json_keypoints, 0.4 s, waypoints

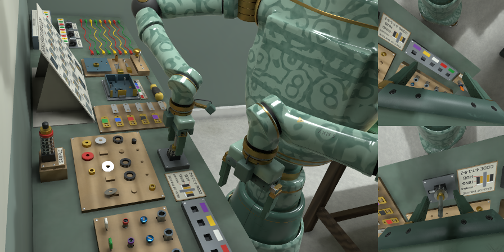R 320 -212 56, 0 -1 -100, 40 92 -1, 60. L 407 91 145, 0 0 -100, 1 100 0, 110. Base. Camera 935 341 688, -64 -53 -56, -71 69 15
{"right": {"points": [320.1, -211.1, 175.7, 304.0, -248.5, 56.0, 335.6, -175.5, 55.4]}, "left": {"points": [406.9, 91.9, 265.5, 407.4, 156.5, 145.3, 406.3, 26.5, 145.7]}, "base": [0.0, 0.0, 0.000]}

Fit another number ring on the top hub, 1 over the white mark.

{"right": {"points": [327.6, -216.8, 178.9, 311.2, -255.0, 59.2, 343.6, -180.3, 58.6]}, "left": {"points": [406.9, 91.8, 265.4, 407.4, 156.5, 145.2, 406.3, 26.5, 145.6]}, "base": [0.0, -0.1, 0.000]}
